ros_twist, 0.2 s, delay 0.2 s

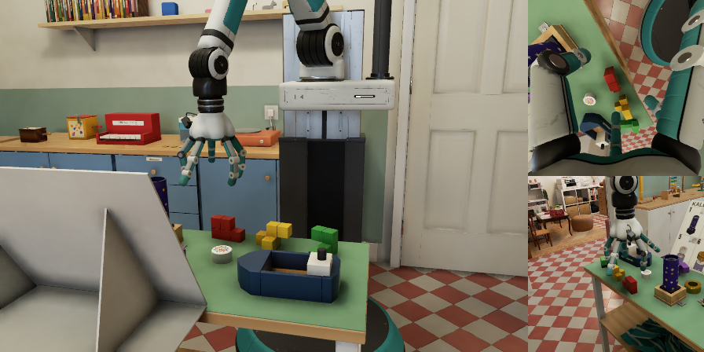R 465 -217 144, -1 0 -100, -5 100 0, 108, tips 0 -67 147, 113 -37 129, 35 48 147, -35 48 147, -113 -37 129. Camera 1391 91 379, -95 -19 -24, -19 98 -2

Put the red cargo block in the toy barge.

twist: {linear: {x: 0.012, y: 0.021, z: -0.095}, angular: {x: 0.00, y: 0.00, z: 0.00}}
gripper: {position: 0.084}
thumb: {thumb_x: 0.000, thumb_y: 0.025, thumb_z: 0.000}
index: {index_x: 0.000, index_y: 0.000, index_z: 0.000}
middle: {middle_x: 0.000, middle_y: -0.001, middle_z: 0.000}
ring: {ring_x: 0.000, ring_y: -0.001, ring_z: 0.000}
little: {little_x: 0.000, little_y: 0.000, little_z: 0.000}
